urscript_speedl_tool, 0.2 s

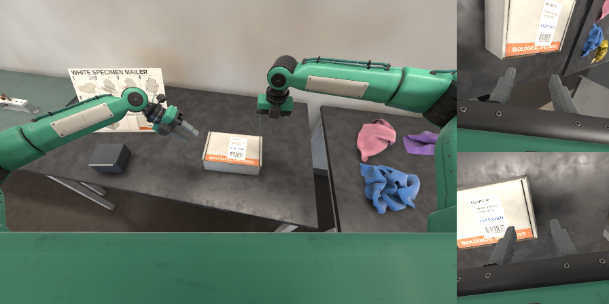R 152 482 456, 1 100 -1, 99 -1 -12, 50. L -138 492 412, 70 71 -8, 70 -71 -8, 50. Base. Head 0 55. Camera 1497, 0 82 57, 100 0 0

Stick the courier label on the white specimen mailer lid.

speedl(in_tool([-0.001, 0.002, -0.003, 0.00, 0.00, 0.00]), a=5) # right
rq_move(139) # right
speedl(in_tool([0.001, 0.000, -0.001, 0.00, 0.00, 0.00]), a=5) # left
rq_move(139) # left
set_base([0.000, 0.000, 0.00])
set_head([0.00, 0.00])
